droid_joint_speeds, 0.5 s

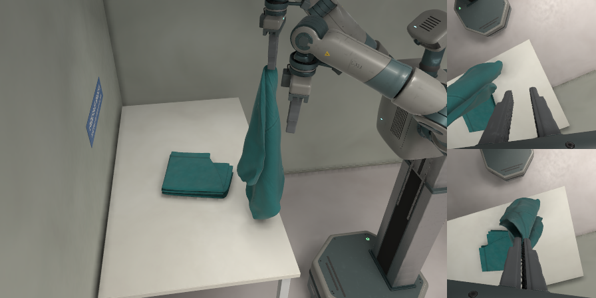R joints 133 3 -102 51 -50 110 -105, 609 -9 1469, 0 0 -100, 42 91 0, 3. L joints 136 35 -110 70 127 -104 17, 624 277 1429, 3 -11 -99, 32 94 -9, 29. Torso joints 789. Base. Camera 926 1119 2007, -11 -79 -60, -99 14 -1

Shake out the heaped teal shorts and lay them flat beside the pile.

[0.03, 0.03, -0.07, 0.03, 0.05, -0.03, 0.48, 0.97, -0.09, 0.17, 0.06, 0.18, 0.02, 0.15, -0.33, 0.68, 0.000, 0.000, 0.000, 0.000]
